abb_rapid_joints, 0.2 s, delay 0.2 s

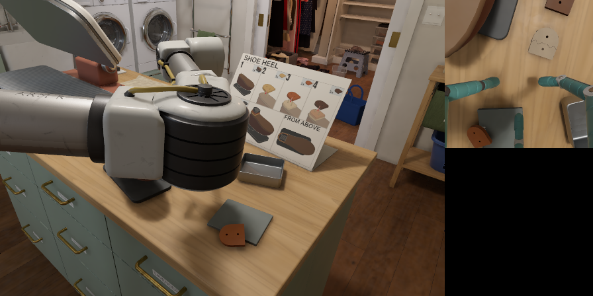R joints 82 55 -85 110 84 -90 78, 558 -269 85, 0 0 -100, 92 -39 0, 69, tips 0 -41 199, 36 21 200, -35 21 200. Torso joints 428. Base. Camera 44 -702 543, 69 51 -51, 61 -79 4
MoveAbsJ [81.7,54.8,-84.8,109.9,84.1,-89.8,77.8], vmax, fine, tool0;
g_MoveTo 69.4;
Set_thumb [0.0,-41.0,199.4];
Set_index [35.8,20.9,199.8];
Set_middle [-35.3,20.5,199.8];
Set_torso [427.9];
Set_base [0.0,0.0,0.0];

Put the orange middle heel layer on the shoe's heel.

MoveAbsJ [80.1,70.3,-84.7,116.0,84.6,-87.5,47.4], vmax, fine, tool0;
g_MoveTo 69.7;
Set_thumb [0.0,-41.1,199.4];
Set_index [35.7,20.8,199.8];
Set_middle [-35.2,20.5,199.9];
Set_base [-0.1,0.2,0.0];
